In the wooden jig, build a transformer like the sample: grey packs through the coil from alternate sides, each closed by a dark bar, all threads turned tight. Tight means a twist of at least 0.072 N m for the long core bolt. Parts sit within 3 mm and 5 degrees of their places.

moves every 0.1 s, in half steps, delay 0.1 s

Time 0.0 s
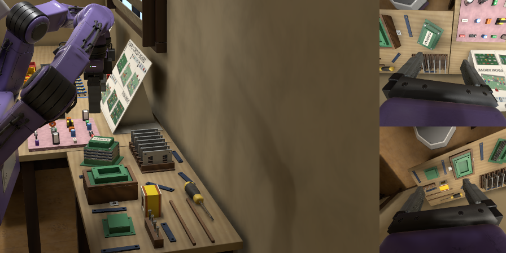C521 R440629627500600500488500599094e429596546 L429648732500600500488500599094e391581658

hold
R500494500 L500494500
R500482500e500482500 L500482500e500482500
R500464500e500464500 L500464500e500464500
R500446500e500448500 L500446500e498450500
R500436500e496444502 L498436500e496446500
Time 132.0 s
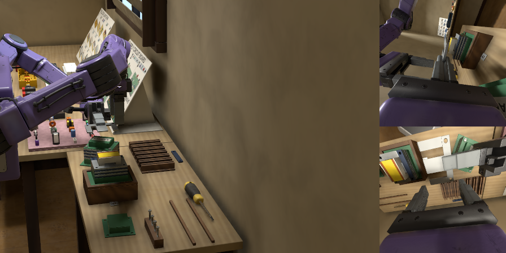C521 R445664694500600500473500596076e445604610 L433668693528500404500600500005e347625762

R500530498
hold
L498498500
hold
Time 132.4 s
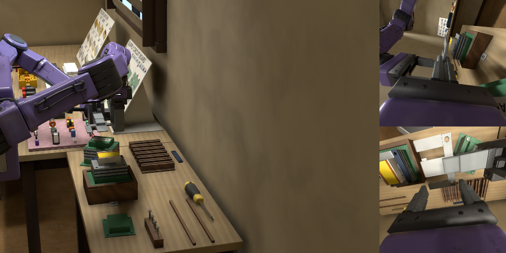C521 R445668693500600500472500596076e446605610 L433668693528500404500600500005e347625762

R500500500500500500460
R500500500500500500460
R500500500500500500460
R500500500500500500490
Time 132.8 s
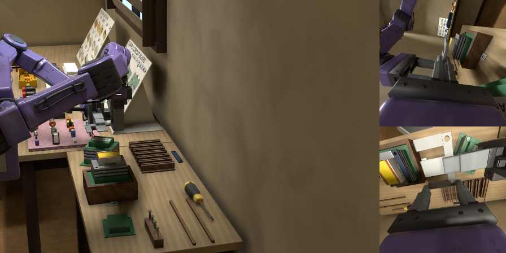C521 R445668694500600500472500596063e446605610 L433668693528500404500600500005e347625762

R500500500500500500490 L500498500500500500519
R500500500500500500490
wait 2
R498498498
hold
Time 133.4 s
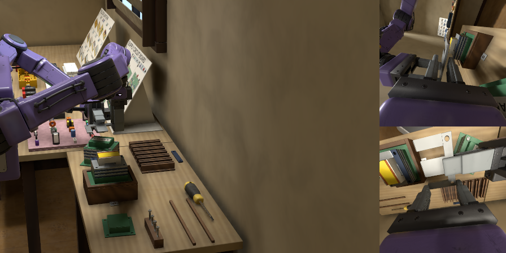C521 R445668694500600500472500596063e446606610 L433668693528500404500600500024e347625762

hold
hold
hold
R506504476e514502477 L492500523
R512512451e528502452 L488502551502500502500
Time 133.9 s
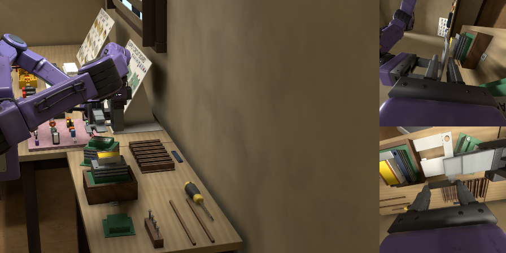C521 R445669693500600500472500596063e446605609 L432668694528500404500600500024e346625762

R521530421e540506427 L495506580510498519500
R524544410e539508419 L512512591523494538503
R521554421e532516432 L545520588535488561500
R513550445e522520454 L576528577544480574500
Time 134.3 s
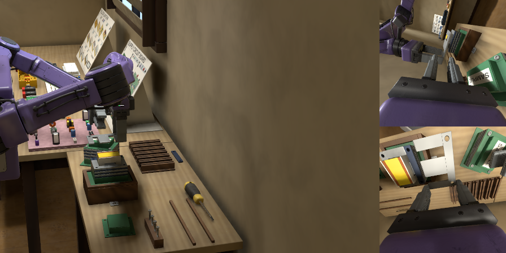C521 R449675679500600501472499596063e453607596 L434670708529516406481598511027e341627762

R507534470 L597532565549470583500
L603534559551462581500
R500504496 L606534555553454579500
R498500498500498500500 L606534553554448573500e631390453
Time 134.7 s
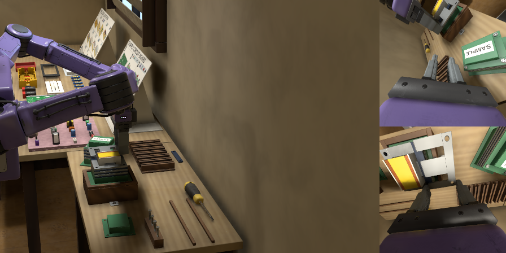C521 R450680675500600500472500596063e455609593 L451676719528556422434570527027e358611761

L608534551556442567500e639394430
L608534549557436561500e646406408
R500498500 L606536549559432555500
L604538549560428549500
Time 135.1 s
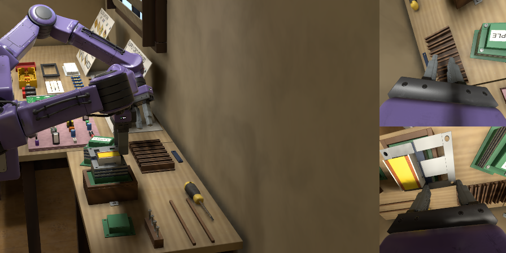C521 R450680675500600500472500596063e455609593 L469682729521587455405530513027e384595747

R500498500 L600546549561424539500
L593552542560426531500
L568554528548442520500
L539552513533464511500
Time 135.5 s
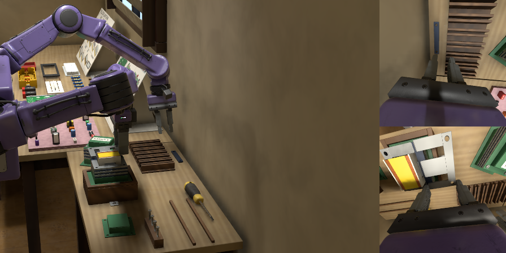C521 R450680675500600500472500596063e455609593 L485691737510599494403509478027e407595724

L516538505518482504500
L504520502508492499500
hold
hold
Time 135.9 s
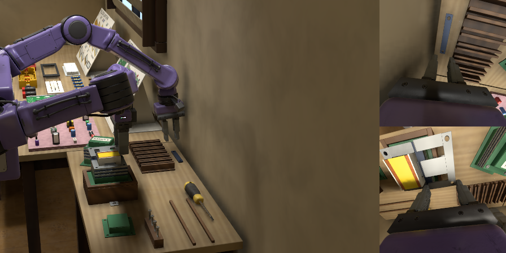C521 R450680675500600500472500596063e455609593 L487696738509600502405510471027e412598719

hold
R502504496
R503506492500502500500
R503506484
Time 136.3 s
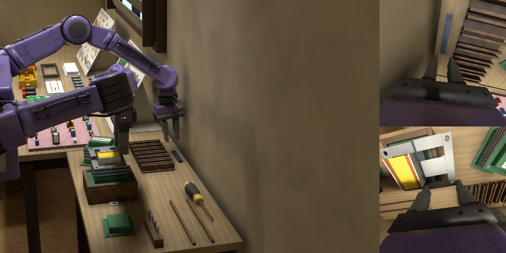C521 R451681675500600500472500596063e455609592 L487696737510600502405510471027e412598719

R506502478
R509500471
R509500463e507498466 L500502500500500500504
R512498455e510502457 L500518502
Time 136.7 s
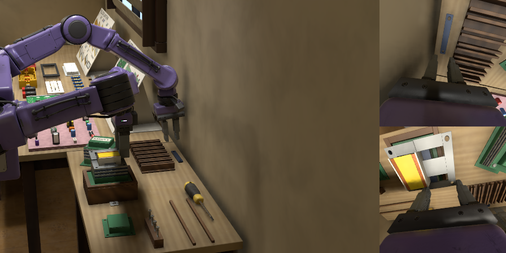C521 R452681670500600501472500596063e456608588 L487696737510600502405510471030e412598719

R512498451e508500453 L500538502500498500500
R512498459e505498462 L500550502
R509500471e502498474 L500552500
Re501500488 L500542500
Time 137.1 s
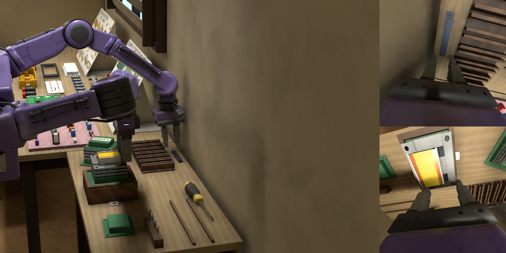C521 R454681663500600501472499596063e457608581 L487703738509600502405510470031e413603719

R501500494 L500528500
hold
hold
hold
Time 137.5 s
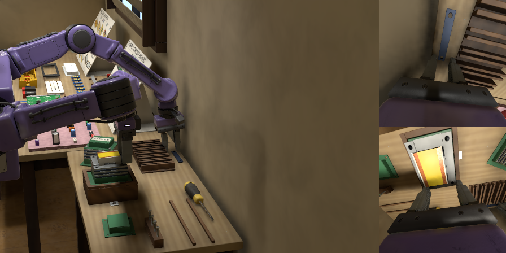C521 R454681662500600500472500596063e457609580 L487707738510600503405510470031e414605719

R498498500500500500510 L498502500500500500469
R498498500500500500509
hold
R500500500 L500500500
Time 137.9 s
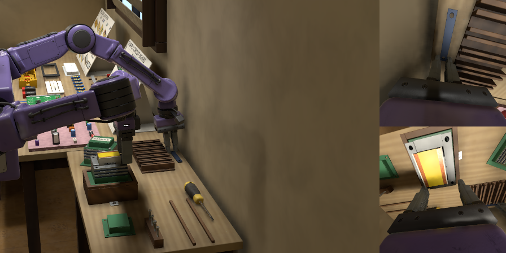C521 R454681662500600500472500596072e457608580 L487707738510600502405510470015e414605719

hold
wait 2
R504476502 L499474494502506502500
R510452499 L495448484502516502500
R518428477e492466473 L488422453504534502500
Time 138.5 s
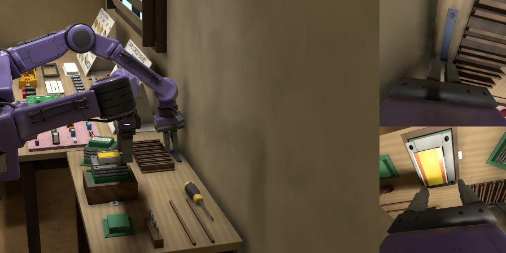C521 R455678663500600500472500596072e457606580 L487703737509600503404509474015e413602718

R522424450e493468443 L479416422504548504500
R527434416e493476417 L473418395504556504500e470422473
R531452394e491486397 L470426383503560506500e468430471
R530468380498500502500e486498386 L468436377503562506500
